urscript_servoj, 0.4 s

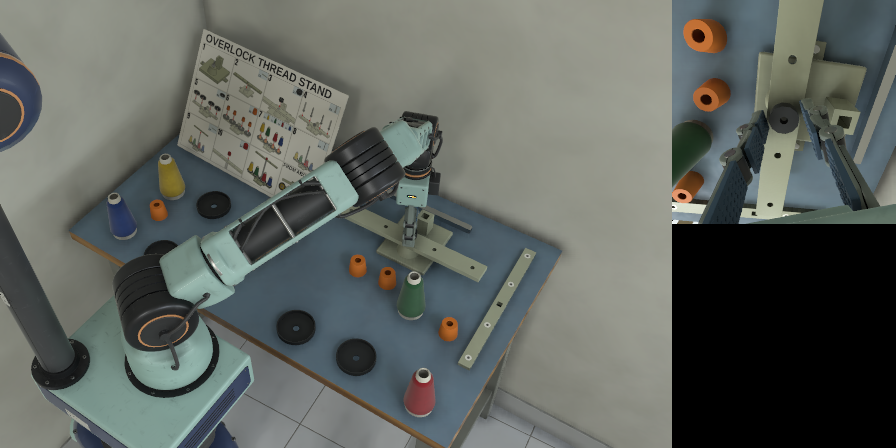R joints 35 65 41 78 -47 55 -96, 613 -112 840, 0 -1 -100, 91 41 0, 40. Torso joints 398. Base. Camera -353 -582 2083, 54 37 -75, 56 -83 -1
servoj([0.6039, 1.1289, 0.7146, 1.3597, -0.8270, 0.9576, -1.6834])
rq_move(181)
set_torso([0.398])
set_base([0.000, 0.000, 0.0000])

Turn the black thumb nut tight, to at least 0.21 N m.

servoj([0.6122, 1.1362, 0.7297, 1.3613, -0.8456, 0.9615, -1.7871])
rq_move(206)
